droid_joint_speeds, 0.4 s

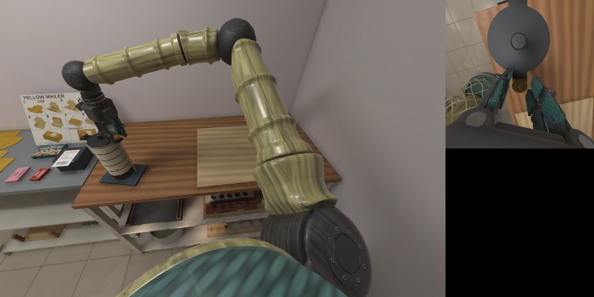R joints 119 32 63 95 -66 -78 -147, 784 -101 270, 1 0 -100, 36 -93 0, 37. Torso joints 673. Base. Head -44 43. Camera 110 -58 676, 53 -51 -68, -69 -72 0

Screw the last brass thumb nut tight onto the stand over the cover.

[-0.01, 0.00, 0.00, -0.01, 0.01, 0.00, -0.03, 0.80, 0.000, 0.000, 0.000, 0.000, 0.00, 0.00]
